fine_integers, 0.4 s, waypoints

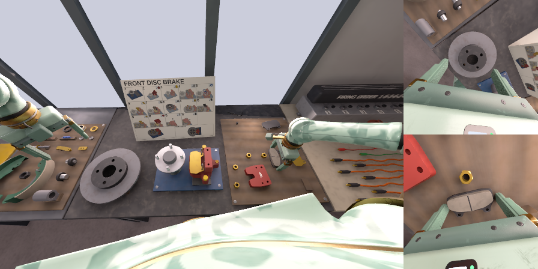R 328 -423 13, -1 1 -100, 96 -27 -1, 110. L 431 367 224, -1 0 -100, 57 -82 0, 100. Base. Head -12 54. Camera 118 -15 595, 57 -12 -81, -21 -98 0
32849,-42296,1256,-24958,-18919,4,10983,43099,36674,22385,-29980,-9322,74,10000,0,0,0,-2085,9435

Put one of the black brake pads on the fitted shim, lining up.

32865,-41885,2614,-24952,-18922,1,9313,43116,36666,22372,-29978,-9321,80,10000,-12,-10,-1,-2077,9435
